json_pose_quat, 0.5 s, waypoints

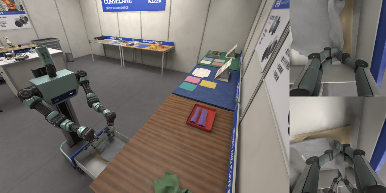R 624 -81 753, -5 15 -99, -100 1 5, 0, tips 0 -8 143, 12 4 147, -12 5 145. L 617 59 754, -5 -20 -98, -100 -3 6, 0, tips 0 6 145, 12 -6 146, -12 -4 146. Base. Camera 1354 -396 1716, -49 68 -55, 82 58 -2
{"right": {"position": [0.624, -0.081, 0.753], "rotation": [0.037, -0.700, 0.709, 0.072], "gripper": 0.000, "thumb": [0.000, -0.008, 0.143], "index": [0.012, 0.004, 0.147], "middle": [-0.012, 0.005, 0.145]}, "left": {"position": [0.617, 0.059, 0.754], "rotation": [0.091, 0.715, -0.691, 0.052], "gripper": 0.000, "thumb": [0.000, 0.006, 0.145], "index": [0.012, -0.006, 0.146], "middle": [-0.012, -0.004, 0.146]}, "base": [0.000, 0.000, 0.000]}

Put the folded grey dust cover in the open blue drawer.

{"right": {"position": [0.605, -0.081, 0.728], "rotation": [-0.008, -0.701, 0.706, 0.097], "thumb": [0.000, 0.014, 0.131], "index": [0.012, -0.018, 0.135], "middle": [-0.012, -0.013, 0.136]}, "left": {"position": [0.597, 0.058, 0.730], "rotation": [0.117, 0.710, -0.694, 0.011], "thumb": [0.000, -0.017, 0.130], "index": [0.012, 0.013, 0.136], "middle": [-0.012, 0.015, 0.136]}}
